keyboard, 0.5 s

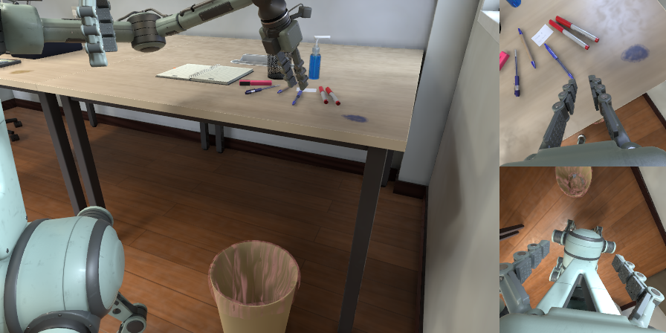R -241 113 596, 0 100 0, 21 0 -98, 116. L 118 230 891, 35 87 35, 70 0 -72, 26. Camera 1062, 0 47 88, 100 1 0

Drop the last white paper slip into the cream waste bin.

L> d25 f5 w115 i3 q8 l2
